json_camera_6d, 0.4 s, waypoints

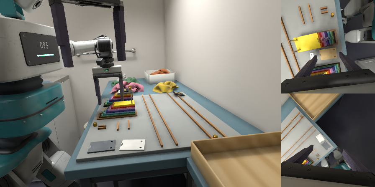R -100 -82 401, 7 96 25, -72 22 -66, 128. L -142 36 823, 6 96 26, -100 7 -2, 96. Base. Camera 294, -7 -96 -26
{"right": {"position": [-0.100, -0.082, 0.401], "rotation": [0.693, 0.138, -0.708, -0.718, 0.225, -0.659], "gripper": 0.128}, "left": {"position": [-0.142, 0.036, 0.823], "rotation": [0.034, 0.259, -0.965, -0.997, 0.071, -0.016], "gripper": 0.096}, "base": [0.000, 0.000, 0.000]}

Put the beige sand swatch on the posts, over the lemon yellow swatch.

{"right": {"position": [-0.100, -0.082, 0.401], "rotation": [0.693, 0.138, -0.707, -0.718, 0.224, -0.659], "gripper": 0.128}, "left": {"position": [-0.140, 0.069, 0.832], "rotation": [0.041, 0.249, -0.968, -0.997, 0.078, -0.022], "gripper": 0.096}, "base": [0.000, 0.000, 0.000]}
